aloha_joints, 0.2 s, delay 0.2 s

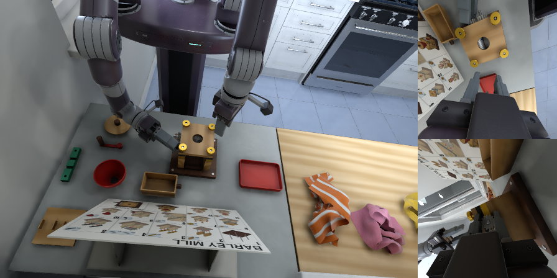R joints -8 77 31 86 -52 -91 92, 431 44 99, 48 87 -14, -26 -1 -97, 29. L joints 0 20 30 101 0 29 -119, 422 187 225, 0 0 -100, -87 50 0, 34. Torso joints 783. Base. Camera 804 91 716, -56 9 -83, -5 99 15
[-0.008, 0.350, 0.529, 1.759, -0.001, 0.502, -2.084, 0.37, -0.148, 1.338, 0.538, 1.505, -0.904, -1.580, 1.607, 0.31, 0.783, 0.000, 0.000, 0.000]

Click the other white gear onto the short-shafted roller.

[-0.007, 0.351, 0.529, 1.759, -0.001, 0.502, -2.085, 0.37, -0.163, 1.339, 0.537, 1.502, -0.890, -1.581, 1.612, 0.43, 0.783, 0.000, 0.000, -0.001]
